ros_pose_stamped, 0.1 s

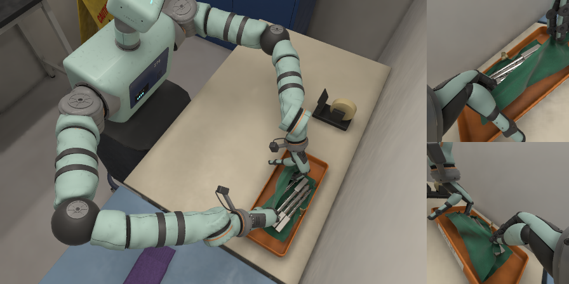R 632 -148 78, 1 54 -84, 90 36 24, 0, tips 9 41 104, 17 37 103, 1 43 108. L 631 -3 35, -26 -23 -94, -96 8 25, 46, tips 15 26 96, 16 -32 94, 4 -33 92. Base. Camera 654 -457 883, -28 44 -85, 85 52 -1
right_pose: {position: {x: 0.6316, y: -0.1477, z: 0.0778}, orientation: {x: -0.513, y: -0.810, z: -0.242, w: 0.147}}
right_gripper: {position: 0.0000}
right_thumb: {thumb_x: 0.0093, thumb_y: 0.0414, thumb_z: 0.1038}
right_index: {index_x: 0.0170, index_y: 0.0369, index_z: 0.1035}
right_middle: {middle_x: 0.0006, middle_y: 0.0434, middle_z: 0.1078}
left_pose: {position: {x: 0.6307, y: -0.0032, z: 0.0346}, orientation: {x: 0.678, y: -0.713, z: -0.007, w: 0.179}}
left_gripper: {position: 0.0459}
left_thumb: {thumb_x: 0.0148, thumb_y: 0.0261, thumb_z: 0.0958}
left_index: {index_x: 0.0164, index_y: -0.0319, index_z: 0.0941}
left_middle: {middle_x: 0.0043, middle_y: -0.0330, middle_z: 0.0921}
base: {forward: 0.0000, left: 0.0000, turn_left: 0.000}

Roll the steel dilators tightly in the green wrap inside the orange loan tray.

right_pose: {position: {x: 0.6317, y: -0.1480, z: 0.0777}, orientation: {x: -0.513, y: -0.810, z: -0.242, w: 0.147}}
right_thumb: {thumb_x: 0.0144, thumb_y: 0.0562, thumb_z: 0.0978}
right_index: {index_x: 0.0162, index_y: 0.0282, index_z: 0.0991}
right_middle: {middle_x: 0.0039, middle_y: 0.0322, middle_z: 0.1017}
left_pose: {position: {x: 0.6294, y: 0.0021, z: 0.0364}, orientation: {x: 0.680, y: -0.712, z: -0.014, w: 0.177}}
left_thumb: {thumb_x: 0.0151, thumb_y: 0.0261, thumb_z: 0.0957}
left_index: {index_x: 0.0164, index_y: -0.0322, index_z: 0.0942}
left_middle: {middle_x: 0.0043, middle_y: -0.0325, middle_z: 0.0921}
